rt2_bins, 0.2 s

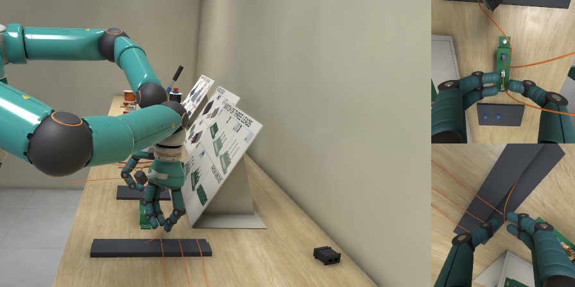R 508 -142 49, 0 0 -100, -65 76 1, 10, tips 0 -14 146, 12 13 147, -12 13 146. L 476 -4 70, 0 0 -100, -100 0 0, 12, tips 0 15 129, 12 -14 131, -12 -14 130. Base. Camera 421 -1020 435, 21 95 -22, 98 -19 9

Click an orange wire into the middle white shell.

0 128 128 128 128 128 128 234 128 128 128 128 128 128 128 128 128 128 128 128 128 128 128 230 128 128 128 128 128 128 128 128 128 128 128 128
